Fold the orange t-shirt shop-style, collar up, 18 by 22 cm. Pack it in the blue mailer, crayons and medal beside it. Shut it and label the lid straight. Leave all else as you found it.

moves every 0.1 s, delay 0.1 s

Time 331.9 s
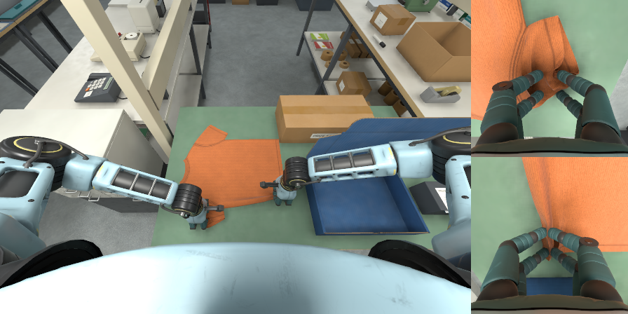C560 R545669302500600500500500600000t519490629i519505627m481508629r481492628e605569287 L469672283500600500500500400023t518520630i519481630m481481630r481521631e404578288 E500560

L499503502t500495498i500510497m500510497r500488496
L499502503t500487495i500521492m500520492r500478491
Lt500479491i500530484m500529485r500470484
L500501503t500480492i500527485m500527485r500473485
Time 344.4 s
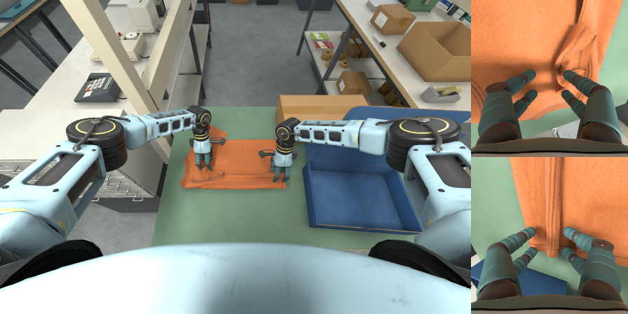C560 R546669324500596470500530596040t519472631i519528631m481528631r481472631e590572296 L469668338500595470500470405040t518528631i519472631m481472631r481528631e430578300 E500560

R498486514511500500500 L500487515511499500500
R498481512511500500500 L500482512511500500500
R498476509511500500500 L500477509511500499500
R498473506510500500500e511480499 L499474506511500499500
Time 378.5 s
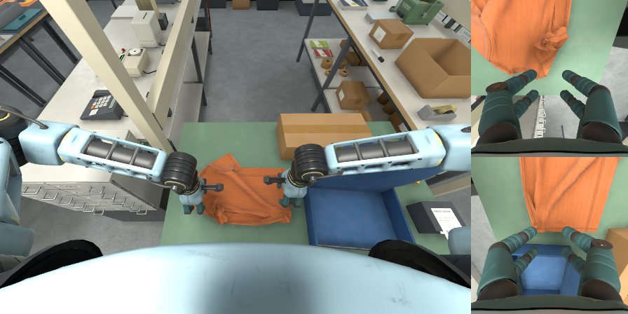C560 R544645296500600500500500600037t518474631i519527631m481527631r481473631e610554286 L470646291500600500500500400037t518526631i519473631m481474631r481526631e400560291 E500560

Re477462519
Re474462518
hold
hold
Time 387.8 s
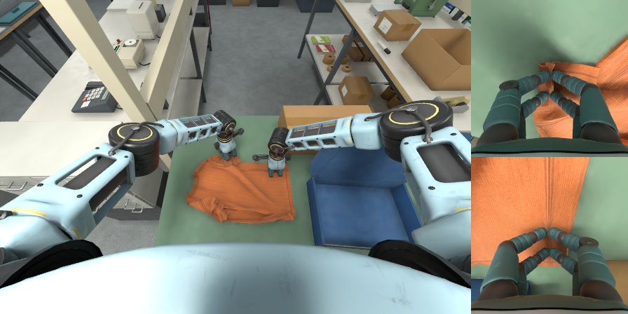C560 R543674332510600500500500600000t518489628i519505628m481506628r481493628e585568300 L491674351501600501557500418000t518510629i519494627m481492628r481508628e448582299 E500560

Rt500516492i500476485m500477485r500523485 Lt500483491i500524486m500526485r500475485
Rt500517492i500474483m500475484r500525484 L501501496t500482490i500525484m500527483r500473483
Rt500518491r500525483 L501501496
Ri500474482m500475483 L501501496i500525484m500528482
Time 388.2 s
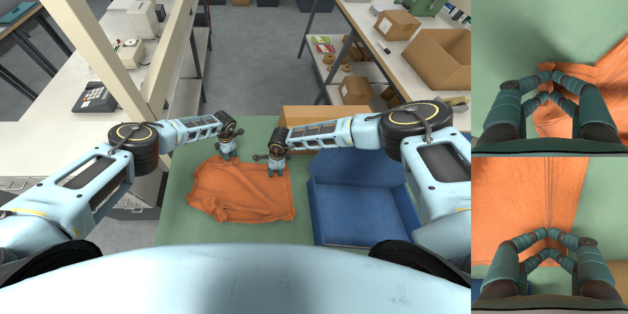C560 R543674332510600500500500600000t518489628i519505628m481504627r481494628e585568300 L491674351500600501557500418000t518509629i519494627m481492628r481508628e448582299 E500560

Rr500526483 L501501496r500473482
hold
hold
hold
hold
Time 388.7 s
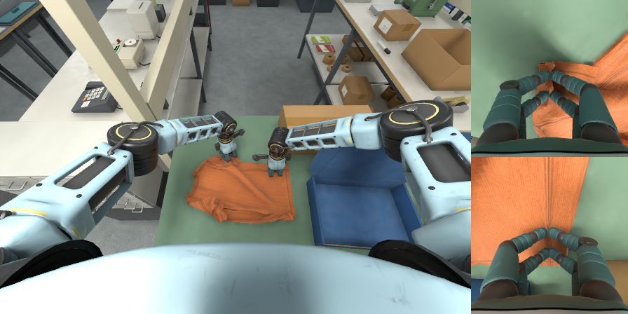C560 R543674332510600500500500600000t518489628i519505628m481504627r481495628e585568300 L492674350500600501557500418000t518509629i519494627m481492628r481508628e447582299 E500560

hold
R500498500500500499500 L500498498
R500495500500500498500 L499495498
R499493501 L498493499
R499492501501500498500 L497491500500500501500
R499491501501500498500 L497490500
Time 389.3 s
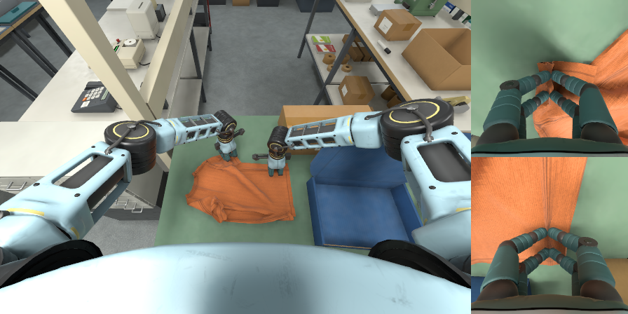C560 R543672332511599500500500600000t518490628i519505628m481504627r481495628e585567300 L491673350500600500557500418000t518509629i519494627m481492628r481508628e446581299 E500560

R500491500 L496490500
R500491500500500498500 L497490500
R500492500500500498500 L497491500
R499494500 L498493499499500500500
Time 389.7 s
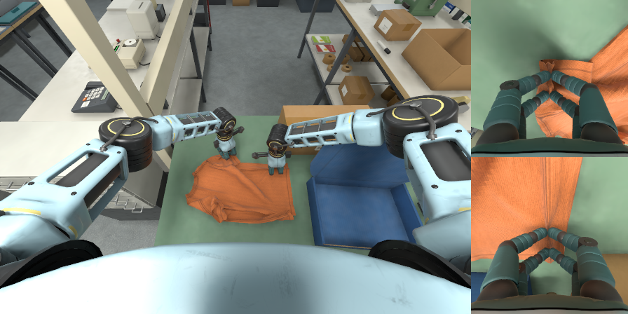C560 R543670332513599500500500600000t518490628i519505628m481504627r481495628e585566300 L491670350500600500557501418000t518509629i519494627m481492628r481508628e445579300 E500560

R499496500
R499498500500500499500
hold
R500499499
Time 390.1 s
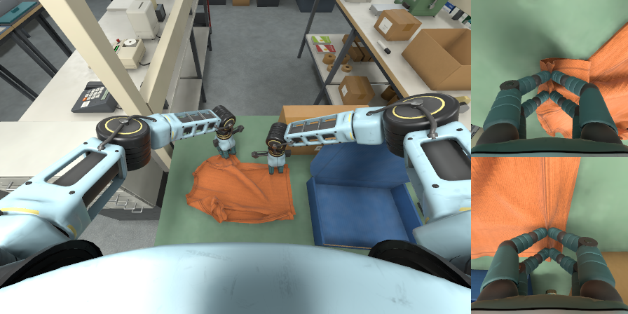C560 R543669333514599500500500600000t518490628i519505628m481504627r481495628e585565301 L490669350500600499557500418000t518509629i519494627m481492628r481508628e444578301 E500560

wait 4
R499499502 L497499501502498500500
R498499505501500499500 L494499504503496500500
R498499508502499499500 L491499506504494499500
R497499509502499498500 L490499507504494499500
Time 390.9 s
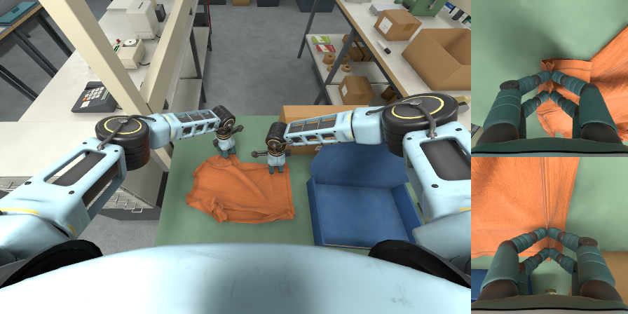C560 R543669334515599500500500600000t518490628i519505628m481504627r481495628e584565301 L489669351499600501559501420000t518509629i519494627m481492628r481508628e442578301 E500560

R498499510502499498500 L489498507504493499500
R498499511502500498500 L489498508505493499500
R498499511502500498500 L488498509505492499500
R497498512503500498500 L488499509505492499500
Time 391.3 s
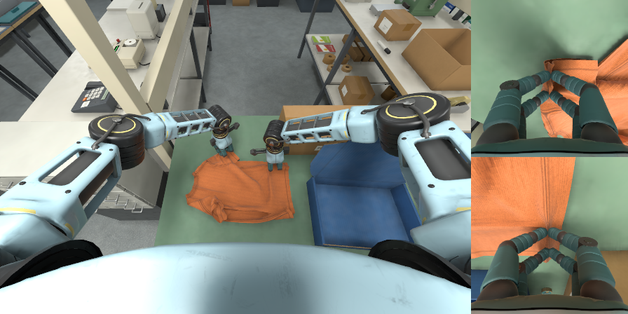C560 R543669337517599503499498600000t518490628i519505628m481504627r481495628e581566302 L486669354500600506565504424000t518509629i519494627m481492628r481508628e439578301 E500560

R497498512503499498500 L487499510505492499500
R497498513503499498500 L486499510506492499500
R497499513503499498500 L487499510506492499500
R498499513503499498500 L487499510505491499500
